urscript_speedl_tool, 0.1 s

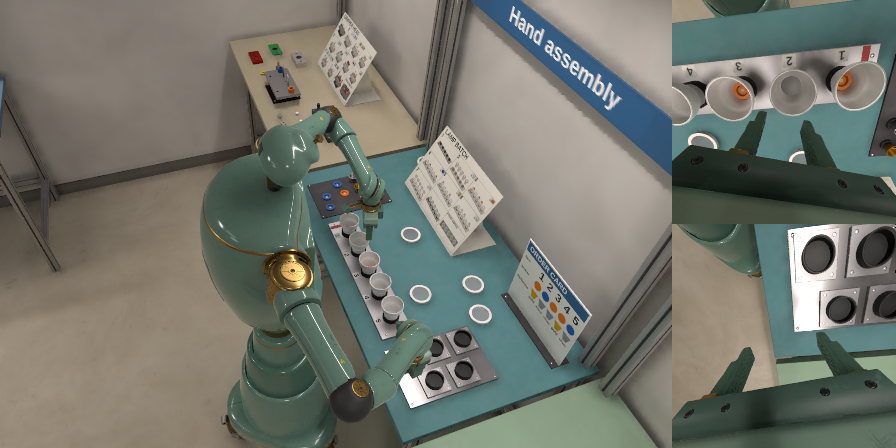R 213 1393 715, -1 100 0, 89 1 45, 85. L 135 1412 1280, 1 100 0, -2 0 100, 47. Base. Camera 1547, 1 73 68, 100 -2 0

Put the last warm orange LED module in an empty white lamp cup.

speedl(in_tool([0.000, 0.000, 0.000, 0.00, 0.00, 0.00]), a=5) # right
rq_move(58) # right
speedl(in_tool([0.023, 0.097, -0.006, 0.00, 0.00, 0.00]), a=5) # left
rq_move(146) # left
set_base([0.000, 0.000, 0.00])
